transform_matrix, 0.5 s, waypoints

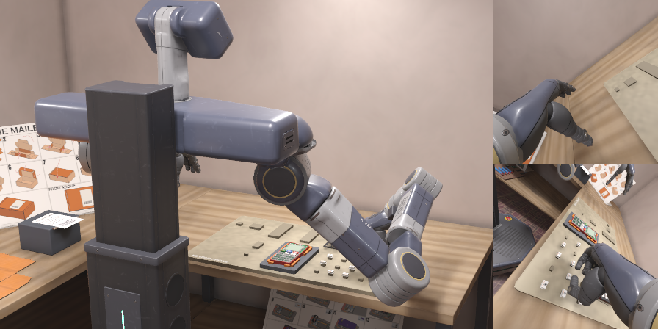R 408 -283 40, 1 4 -100, 6 100 4, 6, tips 18 32 106, 18 62 108, 7 44 74, -10 40 66, -21 39 60. L 467 250 162, 26 0 -97, -97 0 -26, 96, tips 15 12 123, 21 -106 124, 4 -106 125, -13 -107 122, -28 -104 102. Base. Camera -1191 -782 760, 86 44 -28, 45 -89 -2
right matrix: -0.998 0.059 0.006 0.408 0.060 0.998 0.038 -0.283 -0.004 0.038 -0.999 0.040; gripper: 0.006; thumb: 0.018 0.032 0.106; index: 0.018 0.062 0.108; middle: 0.007 0.044 0.074; ring: -0.010 0.040 0.066; little: -0.021 0.039 0.060
left matrix: 0.003 -0.967 0.256 0.467 -1.000 -0.003 0.001 0.250 0.000 -0.256 -0.967 0.162; gripper: 0.096; thumb: 0.015 0.012 0.123; index: 0.021 -0.106 0.124; middle: 0.004 -0.106 0.125; ring: -0.013 -0.107 0.122; little: -0.028 -0.104 0.102
base: 0.000 0.000 0.000

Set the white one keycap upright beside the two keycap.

right matrix: -0.998 0.059 0.003 0.407 0.060 0.997 0.038 -0.282 -0.001 0.038 -0.999 0.016; gripper: 0.005; middle: 0.007 0.044 0.073
left matrix: 0.003 -0.967 0.255 0.467 -1.000 -0.003 0.001 0.250 0.000 -0.255 -0.967 0.162
